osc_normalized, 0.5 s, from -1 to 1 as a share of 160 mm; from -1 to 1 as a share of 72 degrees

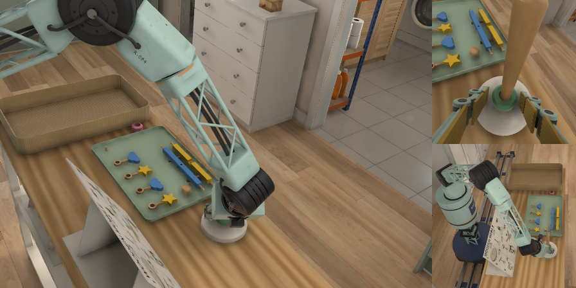R 797 -360 54, 29 51 -81, 87 -50 -1, 69. Camera 195 -1041 946, 51 64 -58, 82 -57 9

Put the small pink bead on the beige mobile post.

[-0.319, -0.222, 0.267, 0.009, 0.008, -0.018, 0.29]
